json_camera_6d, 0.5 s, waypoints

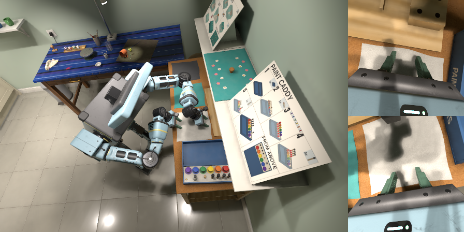R 45 59 1250, 67 39 63, 3 84 -54, 50. L 235 45 1240, 66 36 66, 3 86 -51, 52. Base. Camera 1127, -12 -53 -84
{"right": {"position": [0.045, 0.059, 1.250], "rotation": [0.741, -0.380, -0.554, 0.027, 0.841, -0.541], "gripper": 0.050}, "left": {"position": [0.235, 0.045, 1.240], "rotation": [0.751, -0.351, -0.559, 0.027, 0.863, -0.505], "gripper": 0.052}, "base": [0.000, 0.000, 0.000]}

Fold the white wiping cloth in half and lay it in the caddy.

{"right": {"position": [0.048, 0.068, 1.270], "rotation": [0.740, -0.381, -0.554, 0.028, 0.841, -0.540], "gripper": 0.050}, "left": {"position": [0.237, 0.053, 1.253], "rotation": [0.753, -0.354, -0.555, 0.026, 0.858, -0.512], "gripper": 0.052}, "base": [0.000, 0.000, 0.000]}
